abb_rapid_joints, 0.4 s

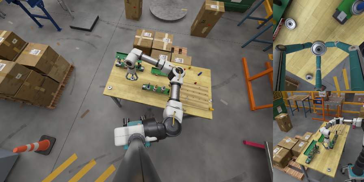R joints 85 28 -82 87 -96 95 72, 538 -33 141, 1 0 -100, -97 22 -1, 42, tips 0 -27 199, 24 14 199, -23 14 199. Torso joints 409. Base. Camera 45 -12 1048, 36 -5 -93, -13 -99 0
MoveAbsJ [84.9,27.7,-82.0,87.3,-96.0,94.5,71.8], vmax, fine, tool0;
g_MoveTo 41.7;
Set_thumb [0.0,-26.9,198.7];
Set_index [24.2,14.2,199.0];
Set_middle [-23.0,13.6,199.2];
Set_torso [409.1];
Set_base [0.0,0.0,0.0];

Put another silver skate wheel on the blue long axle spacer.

MoveAbsJ [87.5,42.4,-78.7,101.9,-90.7,99.4,72.0], vmax, fine, tool0;
g_MoveTo 27.0;
Set_thumb [0.0,-14.3,195.4];
Set_index [7.2,3.8,193.4];
Set_middle [-6.2,4.1,193.6];
